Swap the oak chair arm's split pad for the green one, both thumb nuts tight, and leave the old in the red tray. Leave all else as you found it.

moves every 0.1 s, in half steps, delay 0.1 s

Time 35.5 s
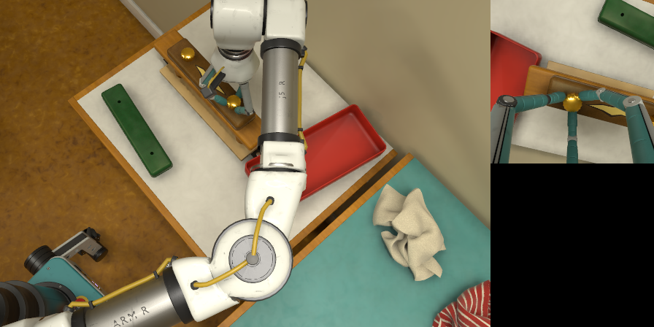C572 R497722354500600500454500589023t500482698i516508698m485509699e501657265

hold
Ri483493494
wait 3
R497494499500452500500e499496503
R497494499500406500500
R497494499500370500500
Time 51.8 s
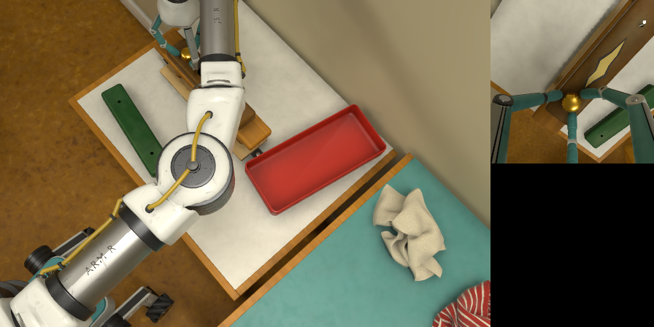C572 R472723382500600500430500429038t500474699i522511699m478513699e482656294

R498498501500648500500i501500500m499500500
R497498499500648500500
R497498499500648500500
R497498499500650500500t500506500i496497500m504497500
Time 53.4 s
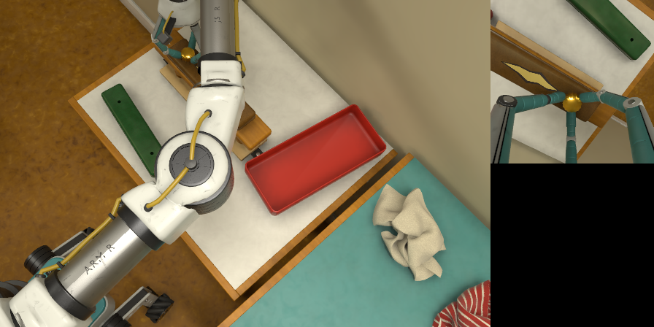C572 R472723382500600500426500567023t500482698i514510698m483507698e482656294

R497498499500354500500t500508498i492491497m511498497
R497498499502352499500
R497498499502352499500m511498497
R497498499502350499500t500510498i489491496m513496497
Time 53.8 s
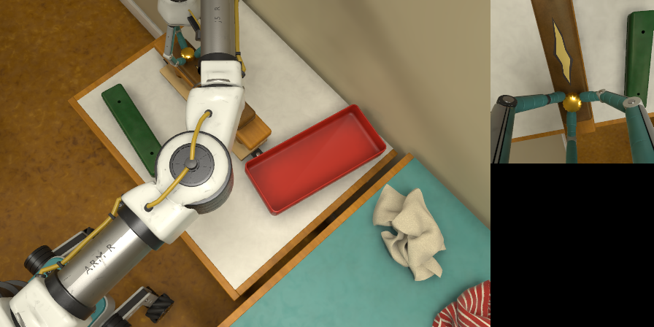C572 R472723382500600500400500490024t500481698i515510699m484508698e482656294

R497498499499350498500t500511497i488490495m514496496
R497498499499352498500t500512496i487489494m516495495
R497498499499352498500t500512496i486488494m516494494
R496498498500352500500
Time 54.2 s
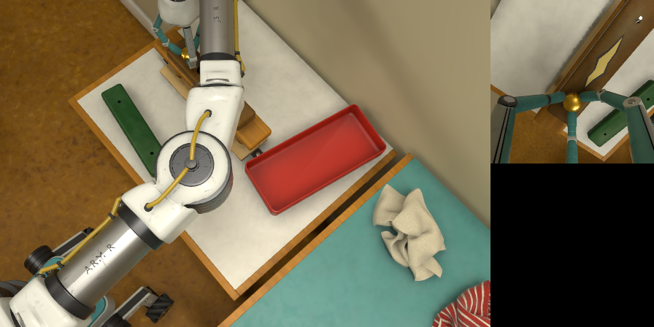C572 R472723383500600500442500419023t500482698i515510699m484509698e482656294

R496498498500350500500
R497498499500352500500m516495495
R497498499500352500500
R499498498500352500500
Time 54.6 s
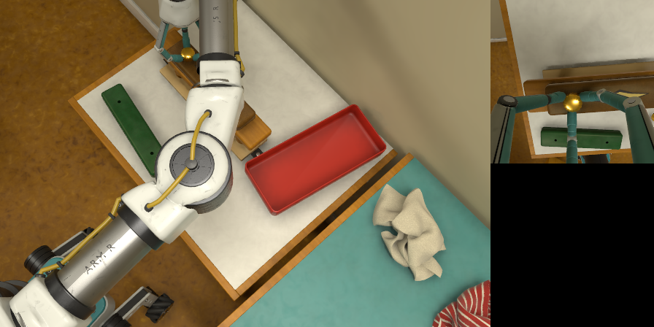C572 R472723382500600500522500402023t500482698i516510699m485509698e482657294

R499498498500350500500
R499498498500350500500
R497498499500352500500
R497498499500352500500
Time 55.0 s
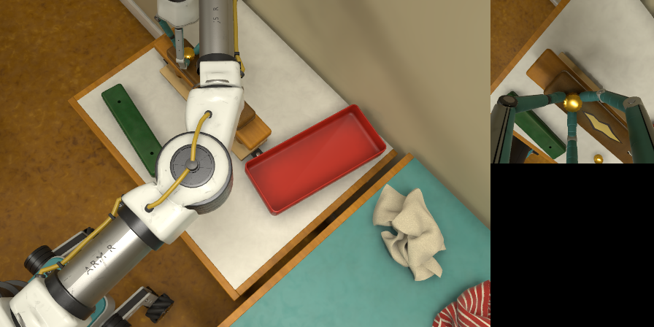C572 R472723382500600500588500452023t500482698i516510699m485509698e482657294

R498498501500352500500
R498498501500352500500
R498498501500352500500
R498498501500352500500t500509498i489490496m513496497
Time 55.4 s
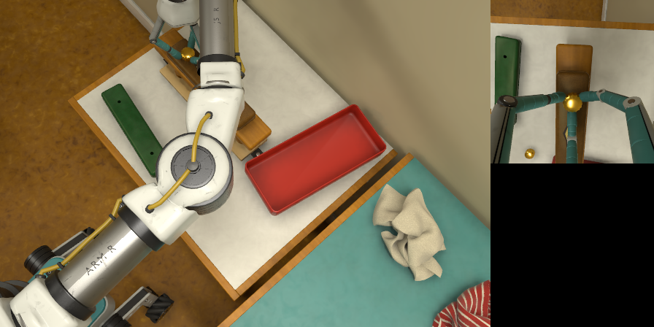C572 R472723382500600500594500534023t500482698i515510699m484509698e482657294

R497498499500350500500t500503499i496497499m504499499
R496498501500358500500t500499500i500501500m499500500
R496498501499398498500i501501500m499501500
R497498499499444498500t500499500i502500500m499502500
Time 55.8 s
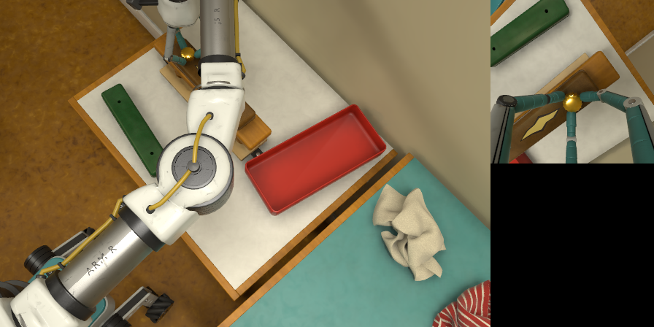C572 R472722382500600500539500592026t500480699i516511699m482508699e482657294

Rt500498500i502500500m499502500
Rt500494500i505502500m496503500
Rt500494500i506503500m495503500
Rm496503500
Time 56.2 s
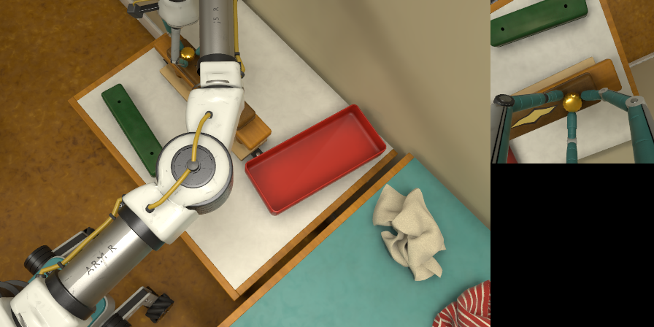C572 R472723382501600500524500597035t500476699i520512699m479511699e482657294

Rt500498500
R496498501500526500500t500499501
R497498499500570500500
R497498499500612500500
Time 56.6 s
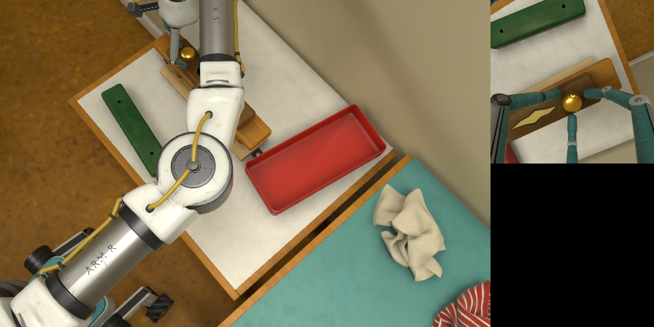C572 R472722382501600500531500595042t500473699i524514699m476514699e482657294

R497498499500636500500
R497498499500644500500
R497498499502648499500
R497498499502648499500
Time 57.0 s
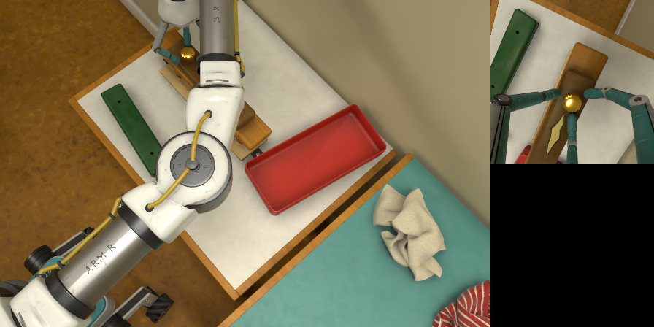C572 R472723382500600499587500549042t500473700i524514699m476514699e482657294

R496496498502648499500
R497496499500648500500e498494501
R497496499500648500500
R497498499500648500500
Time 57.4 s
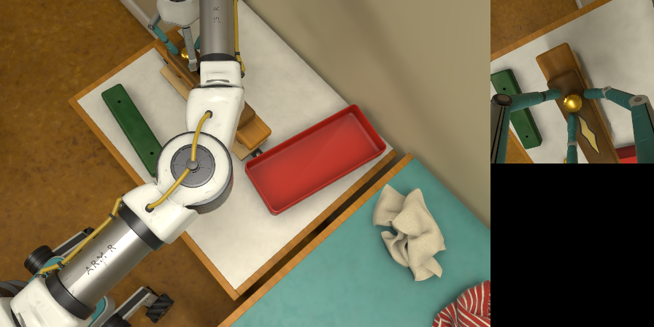C572 R472722382500600500594500467042t500473700i524514699m476514699e482657294

R497498499502648499500
R497498499502648499500
R497498499500650500500
R497498499500650500500
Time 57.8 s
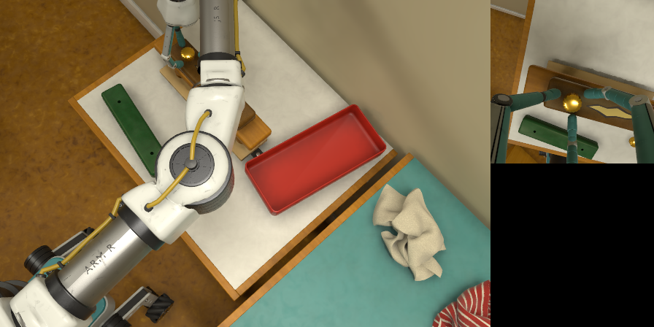C572 R472722382500600500538500407042t500473700i524514699m476514699e482656294

R497498499500650500500
R497498499500648500500
R497496499500648500500
R497496499500648500500
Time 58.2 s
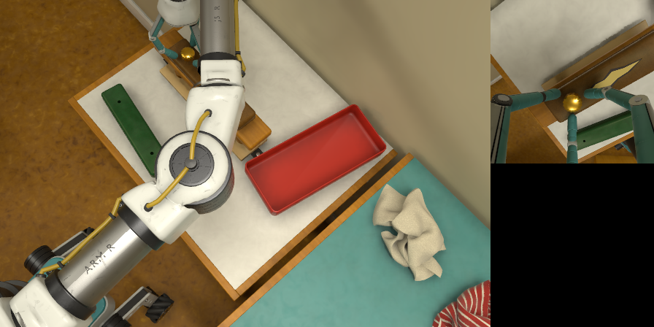C572 R472722383500600500455500411042t500473700i524514699m476514699e482656294

R497496499499648498500
R496498498499648498500
R496498498500648500500
R496498498500648500500
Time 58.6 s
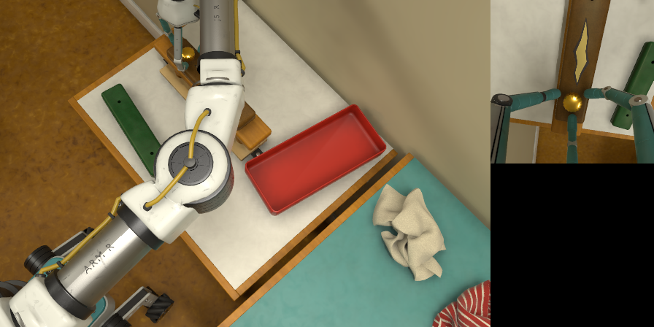C572 R472722382500600500403500474042t500473700i524514699m476514699e482655294

R497498499500648500500
R497498499500648500500t500506500i496497501m504498501
R496498501500648500500t500511500i491495501m509495501
R497496499500624500500t500504499i497498499m503498499
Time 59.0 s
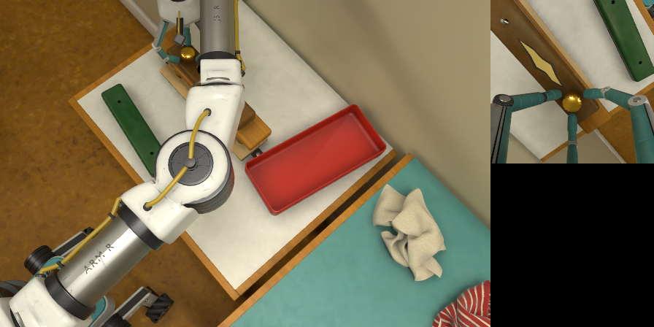C572 R472722382500600500417500555036t500477700i521512700m479513700e482655294

R497496499500578500500t500508498i490494497m510494497
Rt500512496i486492495m514492495
R497498499500512500500t500512497i486492496
Rm512492496
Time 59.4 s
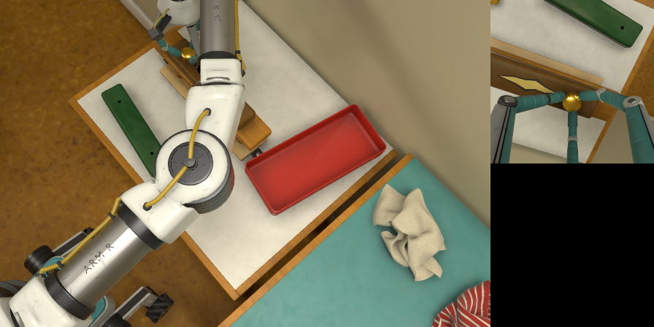C572 R472722382500600500448500586024t500482699i516509699m485510698e482655294

Rt500512496i486493495m512491495
Rm512490495
R497498499499492498500i485492495m513490495
R497498499499452498500
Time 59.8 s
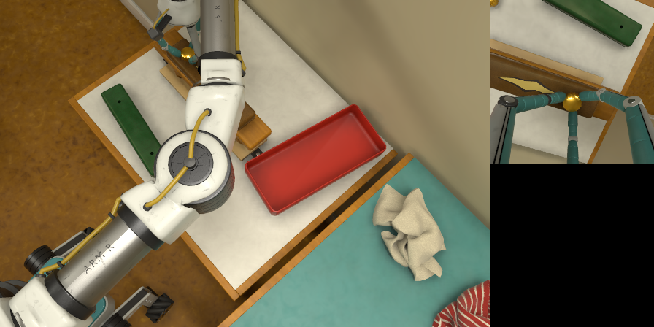C572 R472722382500600500449500586023t500482699i516509699m485510698e482655294

R497498499500408500500
R497496499500374500500t500513496i485490494m514490494
R497498499500358500500m515491494
R497498499500354500500
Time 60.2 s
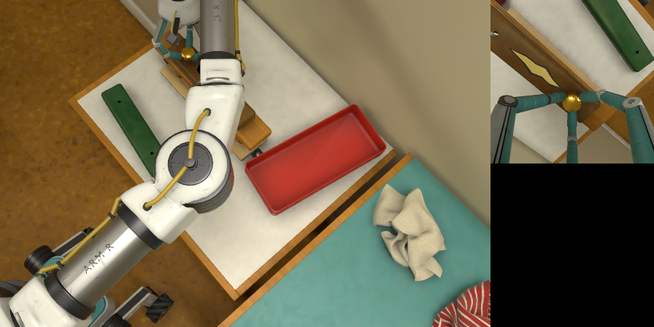C572 R472722382500600500414500551023t500482699i515510699m484509698e482655294

R497498499500352500500
R497496499500352500500
R497496499500350500500
R497498499500350500500i486488494
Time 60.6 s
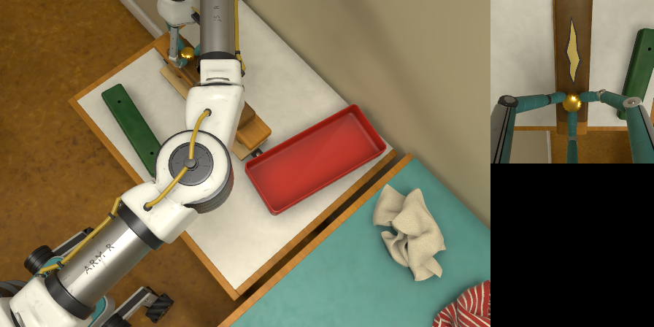C572 R472722382500600499405500470023t500482699i515510699m484509698e482656294

R497498499500352500500
R497498499500352500500
R497496499500352500500
R497496499500350500500
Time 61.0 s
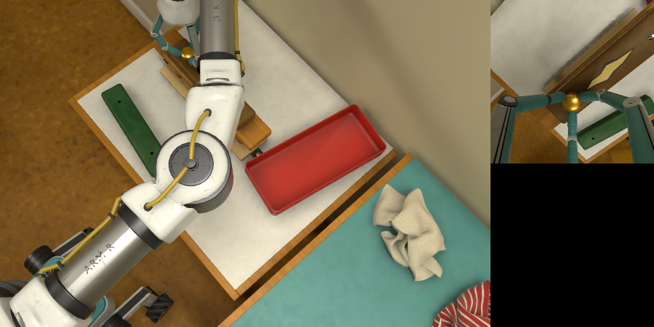C572 R472722382500600499460499408023t500482699i515510699m484509698e482656294

R497496499500350500500
R497498499500352500500
R497498499500352500500
R497498499500352500500
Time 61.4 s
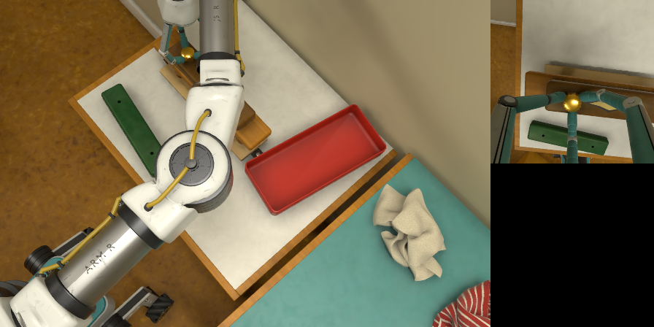C572 R472722382500600499542499409023t500482699i515510699m484509698e482656294

R497496499500352500500
R497496499500352500500
R497496499500350500500
R497498499500350500500
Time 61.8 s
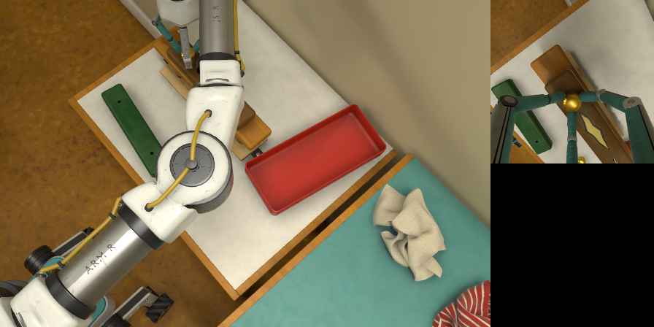C572 R472722382501600500596499471023t500482699i515510699m484509698e482657294

R497498499500352500500
R497498499498352501500i487488494
R497496499498352501500t500509497i490491496m512493496
R497496499498352501500t500503499i496497499m504498499
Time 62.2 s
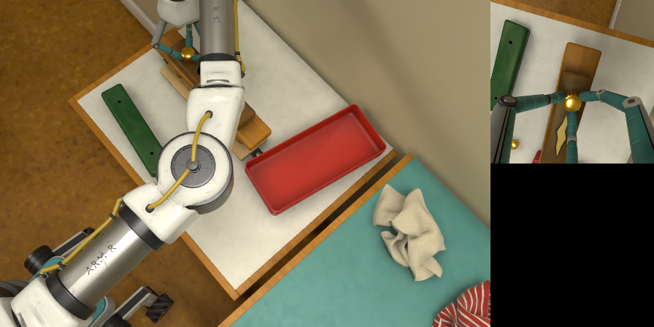C572 R472722382500600500585500553023t500482699i515509699m484509698e482657294

R497496499500358500500t500499500i500501500m499500500
R497498499500398500500t500499500i501501500m499501500
R497498499500444500500t500499500i502501500m499501500
Rt500498500i502500500m498502500
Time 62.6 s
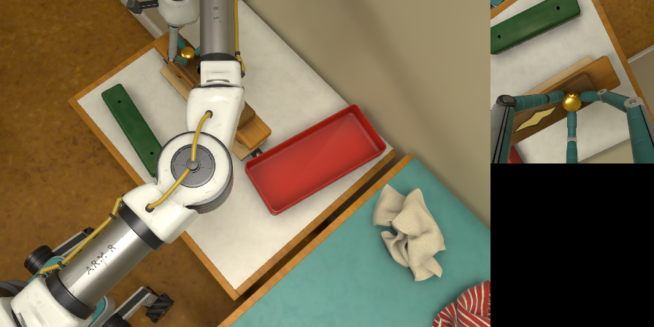C572 R472722383500600500529500596027t500480699i517511699m483510699e482657294

R497498499500494500500t500495500i505502500m495503500
Rt500493500i505502500m495503500
Ri505502500m496502500
hold
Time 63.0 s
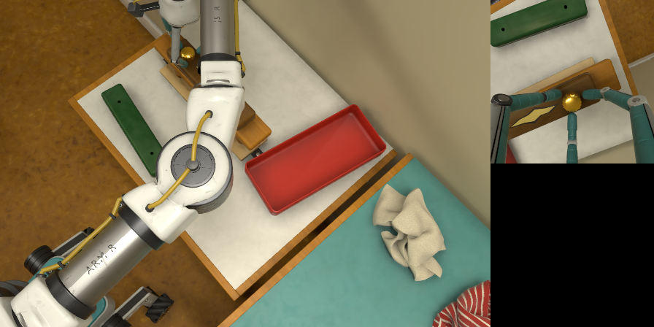C572 R472722383500600500524500597039t500473699i522513699m478513699e482657294

R497498499500526500500
R497498499500570500500
R497498499500612500500m499501501
R496496498499636498500
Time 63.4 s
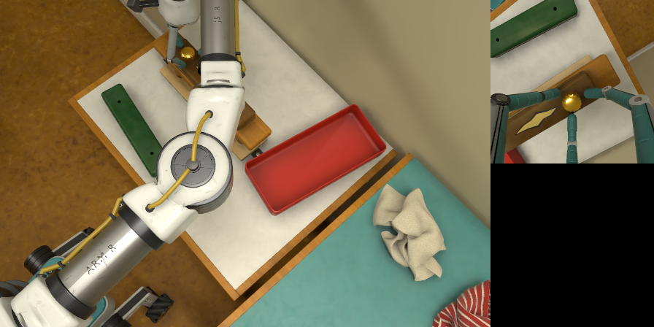C572 R472722383500600500544500590042t500472699i524514699m477513699e482657294

R496496498499644498500
R496496498501648497500
R497498499502648499500
R497498499502648499500
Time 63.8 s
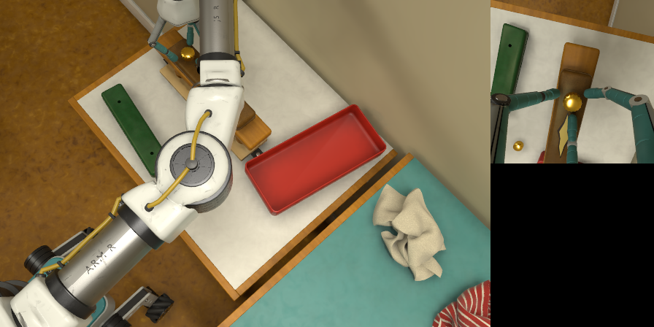C572 R472722382500600499596500529043t500472699i524514699m475514700e482657294

R497498499502648499500
R497498499500648500500e497494502
R497498499500648500500
R497496499500650500500
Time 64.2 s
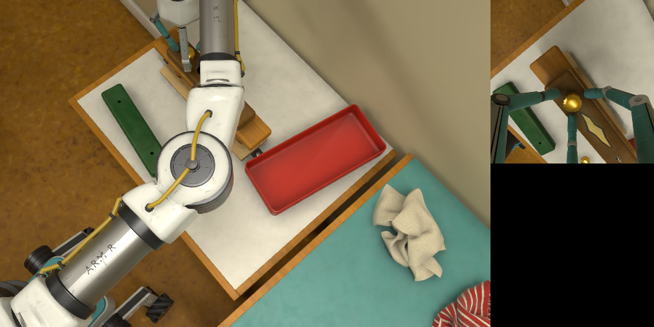C572 R472722382500600500585500448043t500472699i524514699m475514700e482657294

R497498499502650499500
R497498499502648499500
R497498499500648500500
R497498499500648500500
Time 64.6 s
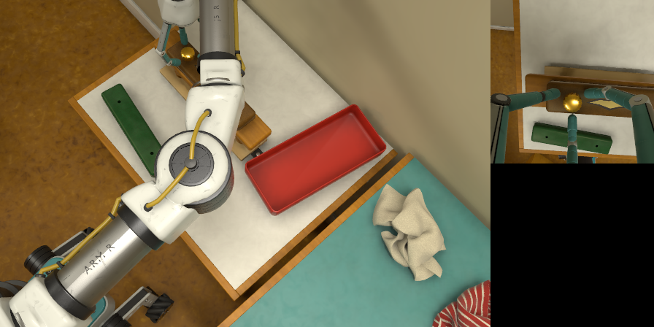C572 R472722382500600500517500401043t500472699i524514699m475514700e482656294

R497498499500648500500
R496498498500648500500
R496498498500648500500
R497498499500648500500
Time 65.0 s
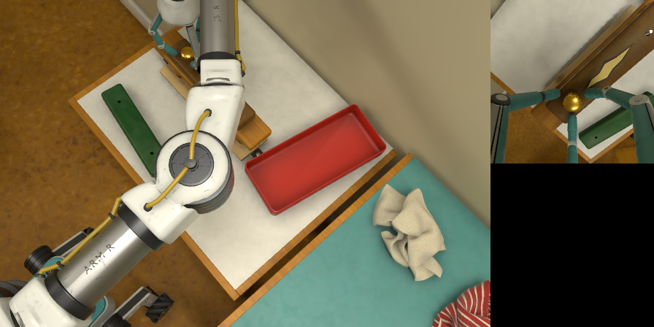C572 R472722382500600500438500422043t500472699i524514699m475514700e482655294

R497498499499648498500
R497498499499650498500
R496498498500650500500
R497498499500648500500
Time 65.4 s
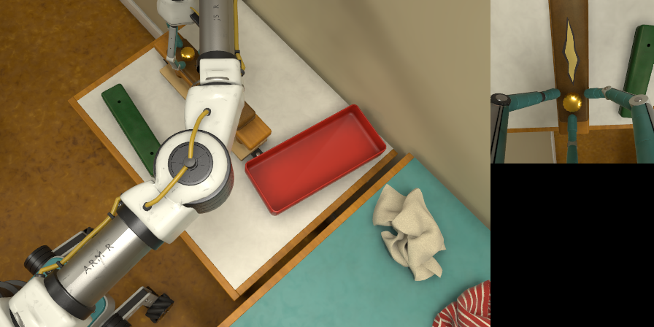C572 R472722382500600500400500495043t500472699i524514699m475514700e482655294

R497498499500648500500t500504501i496498501m505497500
R497498499500648500500t500510501i491495501m510494500
R497496499500624500500t500507500i495497500m505497500
R497496499500578500500t500506498i493496498m507496498
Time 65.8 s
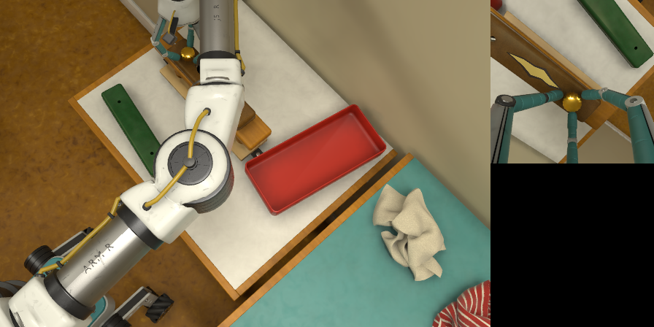C572 R472722382500600500430500571029t500479700i518511700m482510700e482655294

Rt500510496i488493495m513492495
Rt500512496i484491494m516491494
Rt500511497
Rm514491495
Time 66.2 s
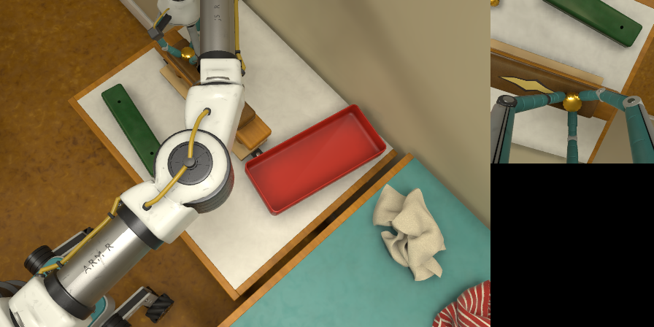C572 R472722382500600500449500586024t500481698i516508699m485509699e482655294

Rt500511497i484493495m515491495
hold
R497496499502476499500t500512497i483493495
R497496499502430499500i483493494m516490494
R497496499500388500500i483492494
R497498499500364500500t500513496m518491494
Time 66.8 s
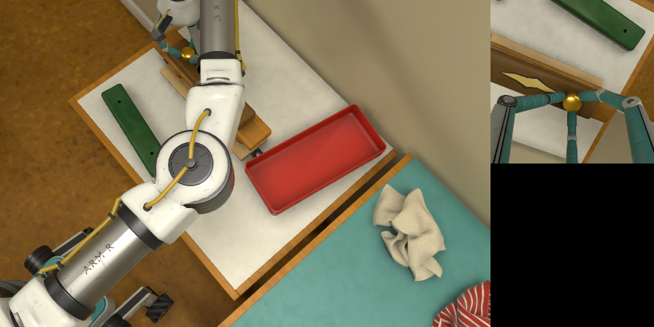C572 R472722382500600500438500579023t500481699i515509699m484508699e482655294

R497498499499356498500t500510497i487491495m516494495
R496496498500352500500t500508498i489490496m515497496
R496496498500352500500t500510497i488488495m517496495
R497498499500352500500t500508498i490490496m514498496
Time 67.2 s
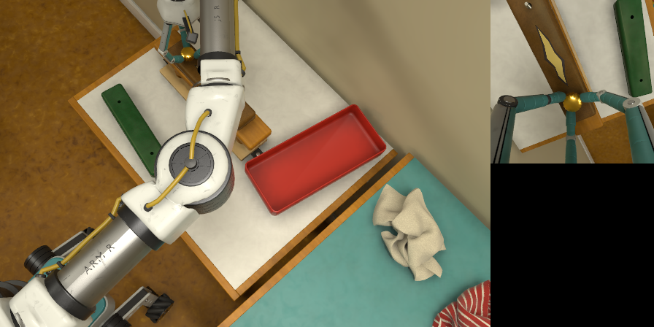C572 R472722382500600500401500511023t500482699i515511699m484507699e482655294

R496498498500352500500t500509497i488489495m516497495
R496498498499350498500t500511497i486488494m518495494
R496498498499350498500t500512496i484487493m519494493
R499498498500352500500m519495493
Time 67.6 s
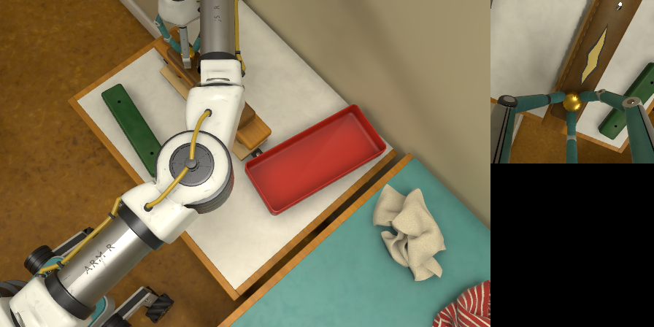C572 R472722383500600500426500433023t500482699i515510699m484507699e482656294

R499496498500352500500
R499496498500352500500m519496494
R499496498500352500500
R499496498500352500500
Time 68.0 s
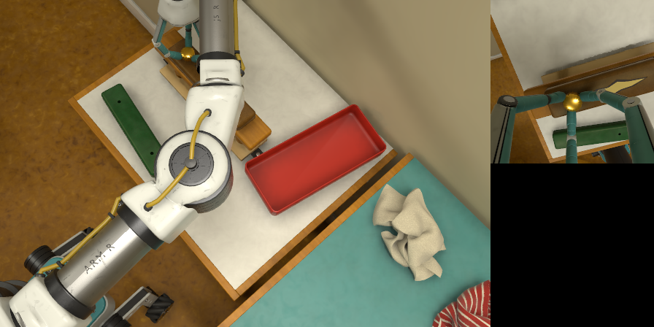C572 R471722382500600500501500400023t500482698i516510699m485508699e482656294

R499498498500352500500
R499498498500350500500
R499496498500350500500i485487494m520496494
R500496500500352500500
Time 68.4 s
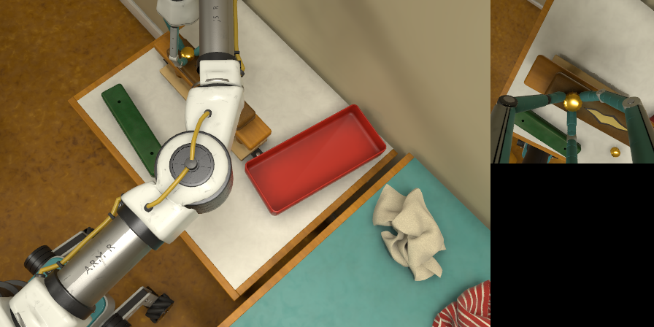C572 R472722382500600500576500435023t500482698i516510699m485508699e482656294

R498496501500352500500
R498498501500352500500
R498498501500352500500t500512497i484487493
R498496501500352500500
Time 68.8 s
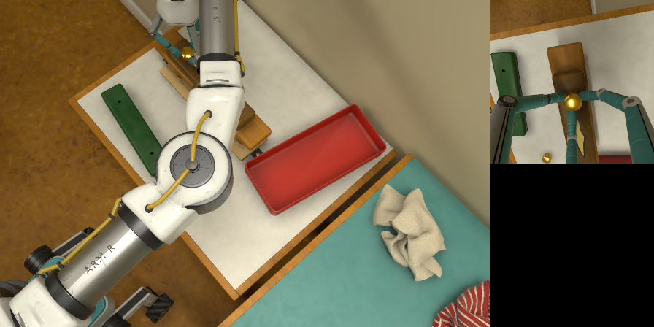C572 R472722382500600500599500513023t500482698i516509699m485508699e482657294

R497496502500350500500t500506498i492494497m509498497
R496498501500350500500t500500499i499500500m499500500
R496498501500376500500t500499500i500501500
R496498501500422500500t500499500i501500500m499501500
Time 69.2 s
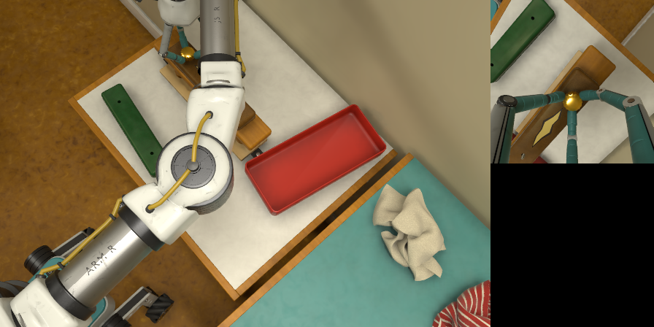C572 R472722382500600500555500583025t500481699i517510699m484508699e482657294

Rt500498500i502500500m499502500
Rt500497500i502501500m499502500
Rt500493501i506504500m493505500
Rm494504500
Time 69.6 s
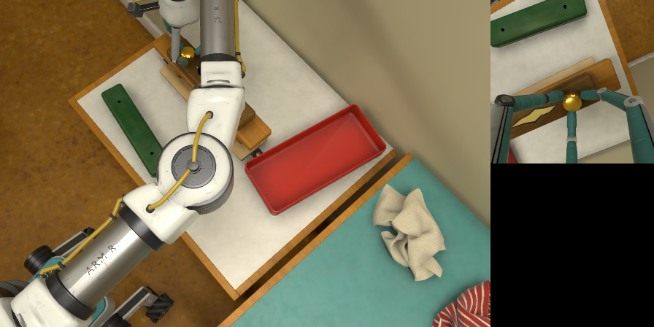C572 R472722382500600500525500597030t500478699i519510700m482510700e482657294

hold
R497496499500508500500
R497496499500546500500
R497496499500592500500
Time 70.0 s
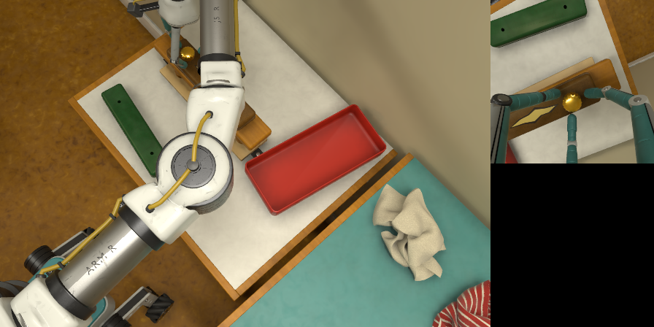C572 R472722382500600500525500597042t500473699i524514700m476514700e482657294

R496498498500626500500
R496498498500642500500
R497498499500646500500
R497498499500648500500
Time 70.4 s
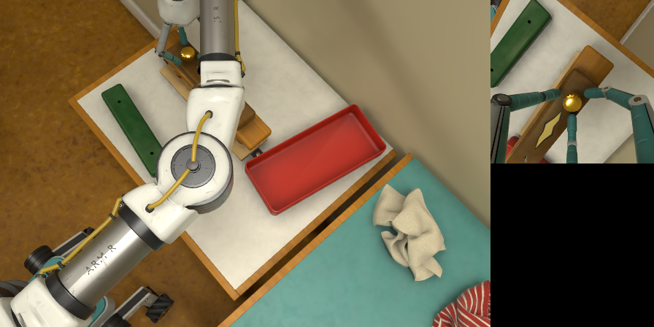C572 R472722382500600500575500566043t500473699i524514700m476514700e482657294

R497498499500648500500
R497498499500648500500
R497498499500648500500
R497498499499648498500
